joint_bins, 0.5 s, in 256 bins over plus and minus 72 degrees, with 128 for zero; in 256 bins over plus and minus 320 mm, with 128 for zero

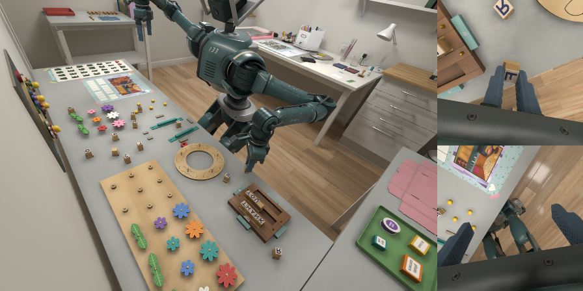R joints 134 72 -99 115 -63 114 -102, 331 -331 283, 0 -1 -100, -51 -86 1, 110. L joints 100 138 -97 135 84 -94 -28, 137 488 61, 1 1 -100, -42 -91 -1, 17. Torso joints 312. Base. Camera 517 865 598, -40 -64 -66, -90 42 13

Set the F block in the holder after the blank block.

128 128 128 128 128 128 128 255 126 109 136 82 131 125 39 23 127 128 128 128
